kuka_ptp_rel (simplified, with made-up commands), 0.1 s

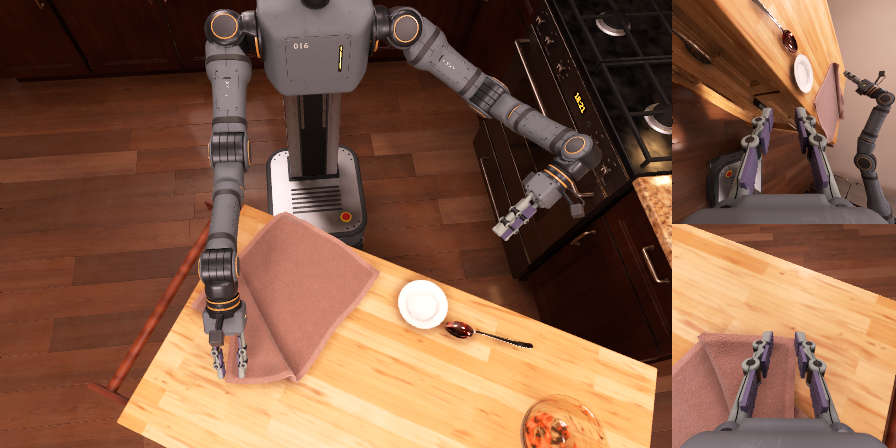R joints 68 2 42 0 -65 3, 834 -244 967, 70 -3 -72, -7 -100 -2, 29. L joints 38 52 75 95 -90 15, 599 389 1016, 47 -67 -57, 2 -64 77, 30. Torso joints 618. Camera 1002 -78 1948, -44 8 -90, 11 99 3

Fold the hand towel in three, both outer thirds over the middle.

R: PTP_REL {A1 0.30, A2 -0.11, A3 -1.24, A4 -0.93, A5 0.33, A6 1.43}
